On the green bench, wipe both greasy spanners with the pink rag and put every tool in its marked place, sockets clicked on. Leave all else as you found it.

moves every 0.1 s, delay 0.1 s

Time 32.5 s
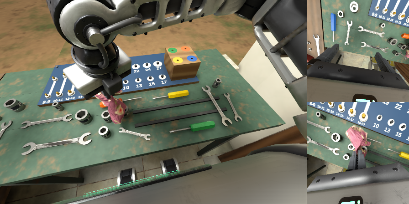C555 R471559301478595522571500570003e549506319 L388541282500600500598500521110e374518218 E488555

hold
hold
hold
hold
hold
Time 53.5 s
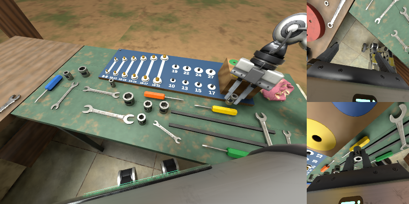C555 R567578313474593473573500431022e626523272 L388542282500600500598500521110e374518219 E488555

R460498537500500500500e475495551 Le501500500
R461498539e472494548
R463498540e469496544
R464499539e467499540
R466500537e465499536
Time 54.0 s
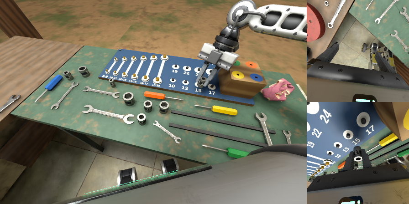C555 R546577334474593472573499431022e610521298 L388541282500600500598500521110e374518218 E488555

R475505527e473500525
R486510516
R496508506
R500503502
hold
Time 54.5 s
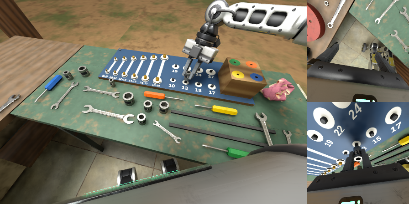C555 R539580342474593473572500431022e602521305 L388541282500600500598500521110e374518219 E488555

hold
R500503500
R500506500
R501508500
R501509500
R500510500
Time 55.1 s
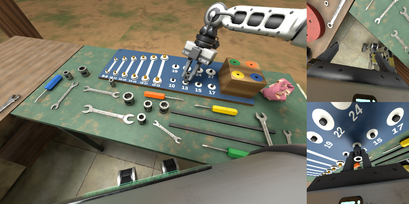C555 R539583342474593473573500431022e602522305 L388541282500600500598500521110e374518219 E488555

R500513500
R500516500500500500500
R501519500
R501520500
hold
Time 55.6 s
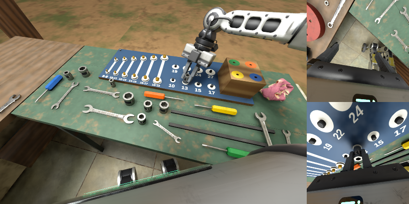C555 R539585343473592473573501431022e602524306 L388541282500600500598500521110e374518219 E488555

R501507500
R501498500
R500496500
hold
hold
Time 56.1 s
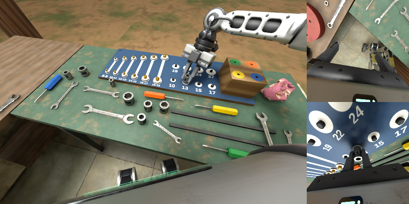C555 R539585342474593473573500431022e602523305 L388541282500600500598500521110e374518219 E488555

hold
R500496500500500500518
hold
hold
hold
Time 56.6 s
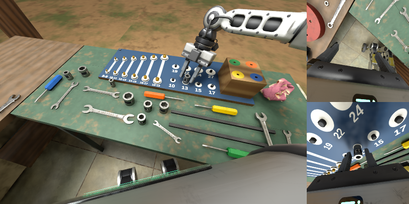C555 R538584342474593473573501431040e602523305 L388541282500600500598500521110e374518219 E488555

R501500500
R501493499
R498485498501500499500
R489481491502500498503
R478482483504500496506
R469491475506500494500e491487506
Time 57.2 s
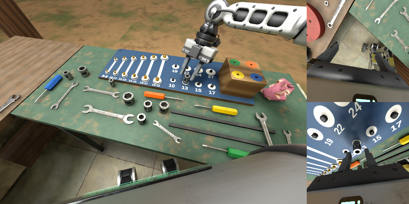C555 R536577339476594475572500431046e602520305 L388541282500600500598500521110e374518219 E488555

R464499472507500494503
R463502470507500493500
R463502470507500493503
R463503470507500493500
R463503471507500493504
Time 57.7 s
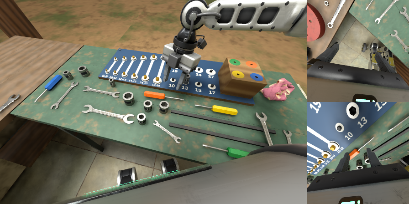C555 R516577324488599488573500431052e590515313 L388541282500600500598500521110e374518219 E488555

R464502471507500494500
R466502472507500494500
R473502478505500495500
R482501485503500497500
R491500493
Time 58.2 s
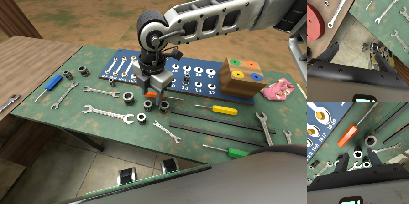C555 R499578310499600499573500432056e570511319 L388541282500600500598500521110e374518219 E488555

hold
hold
R500500501500500500500
R500501500
R500507500e497498500
R500513500e498503501
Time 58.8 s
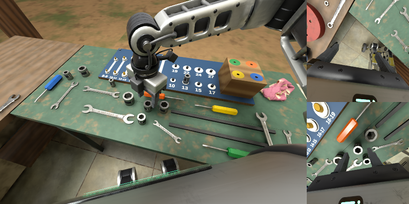C555 R498578309500600500573500431056e568511319 L388541282500600500598500521110e374518219 E488555

R500519501
R500524500
R500519500
R500511500
hold
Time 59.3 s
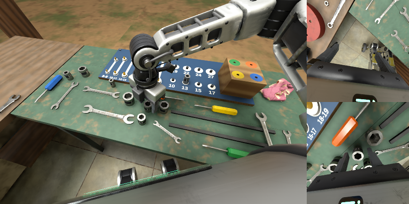C555 R498588310500600500573500431056e567516320 L388541282500600500598500521110e374518219 E488555

R500501500
R500500500500501500460
R500500500500501500460
R500500500500500500460
R500500500500500500490
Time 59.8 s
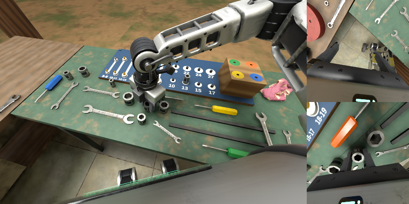C555 R498589309500600500572500431030e567516320 L388541282500600500598500521110e374518219 E488555

R500498500500500500490
R500489500500500500490
R501478501
R505468508
R510465518
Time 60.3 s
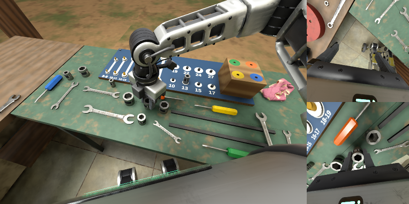C555 R499581311500600500572500431030e569512319 L388541282500600500598500521110e374518219 E488555

R517476532
R524491544
R527500550
R528503550e517503495
R528503550
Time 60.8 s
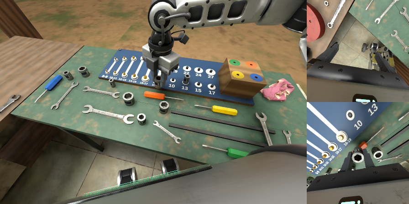C555 R511575333500600499572500431030e580511316 L388541282500600500598500521110e374518218 E488555

R527502550
R527502550
R527502550
R527502550
R525503547
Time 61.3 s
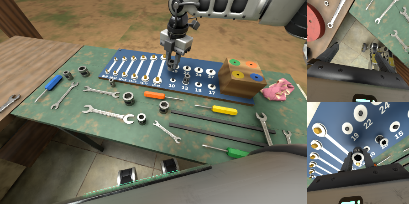C555 R526577360500600499572500431030e582515316 L388541282500600500598500521110e374518219 E488555

R518507534
R510511520
R504508508
hold
R499500500
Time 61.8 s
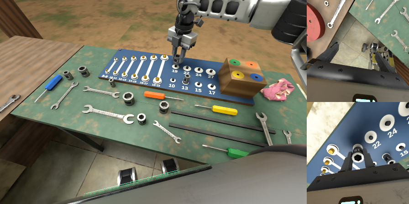C555 R532580370500600500572500431030e580517317 L388541282500600500598500521110e374518219 E488555

hold
hold
R499503500
R499506500
R500508500
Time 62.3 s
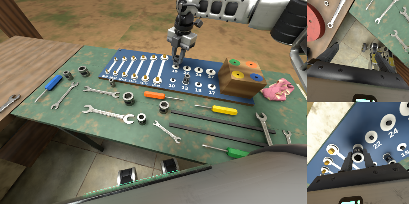C555 R531582370500600500572500431030e579518317 L388541282500600500598500521110e374518219 E488555

R500508500501500500500
R500510500
R500514500
R499516500
R499519500
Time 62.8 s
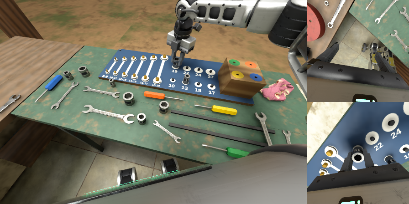C555 R531584371500600501572501431030e579519318 L388541282500600500598500521110e374518219 E488555

R499521500
hold
R499508500
R499499500
R499497500
